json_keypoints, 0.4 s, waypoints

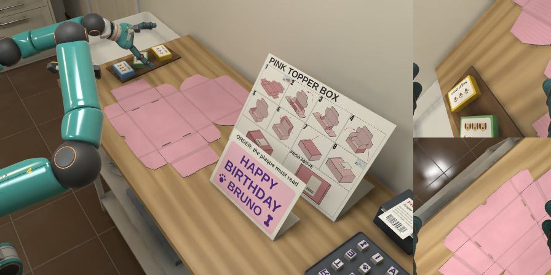R 507 -39 233, 11 30 -95, 55 78 31, 126, tips 0 -75 146, 12 74 147, -12 74 147. L 836 240 144, 81 -1 -59, -45 -66 -60, 126, tips 0 75 145, 12 -74 147, -12 -74 147. Base. Camera 282 -934 912, 41 60 -69, 83 -56 0
{"right": {"points": [494.0, -74.9, 347.0, 466.8, -95.6, 210.7, 546.7, 18.1, 255.8], "thumb": [0.0, -74.9, 145.6], "index": [11.5, 73.7, 146.7], "middle": [-11.5, 73.7, 146.7]}, "left": {"points": [738.8, 241.4, 214.3, 802.8, 191.7, 99.6, 868.7, 287.8, 187.7], "thumb": [0.0, 75.1, 145.5], "index": [11.5, -74.0, 146.6], "middle": [-11.5, -74.0, 146.6]}, "base": [0.0, 0.0, 0.000]}

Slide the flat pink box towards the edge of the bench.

{"right": {"points": [577.9, -144.8, 323.3, 558.0, -126.9, 185.4, 674.5, -70.7, 253.2], "index": [11.5, 73.6, 146.8], "middle": [-11.5, 73.6, 146.8]}, "left": {"points": [748.4, 241.2, 198.1, 812.7, 191.5, 83.6, 878.3, 287.7, 171.8]}, "base": [0.0, 0.1, 0.000]}
